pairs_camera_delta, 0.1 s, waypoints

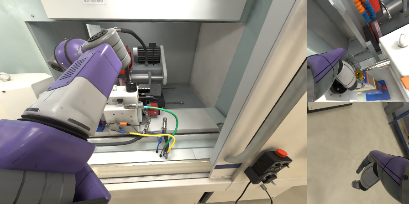R 331 838 197, -32 94 15, 90 25 34, 13, tips 14 27 125, 15 67 125, 6 44 74, -10 40 66. L -394 -54 615, 1 85 52, 30 50 -81, 34, tips 15 -22 124, 23 -71 125, 6 -71 125, -10 -40 66. Base. Head 37 31. Camera 1458, 0 -85 -52

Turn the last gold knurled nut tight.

R: position x=+0 y=+0 z=+1 grip=-1 thumb thumb_x=+0 thumb_y=+1 thumb_z=+0 index index_x=+0 index_y=+0 index_z=+0 middle middle_x=+0 middle_y=+0 middle_z=+0 ring ring_x=+0 ring_y=+0 ring_z=+0 | L: position x=+1 y=-1 z=+1 rotation rx=-0.5 ry=-21.5 rz=-12.5 grip=+1 thumb thumb_x=+0 thumb_y=+0 thumb_z=+0 index index_x=+0 index_y=+0 index_z=+0 middle middle_x=+0 middle_y=+1 middle_z=+0 ring ring_x=+0 ring_y=+0 ring_z=-1 | base forward=+0 left=+0 turn_left=+0.0 | head pan=-0.6 tilt=+0.0
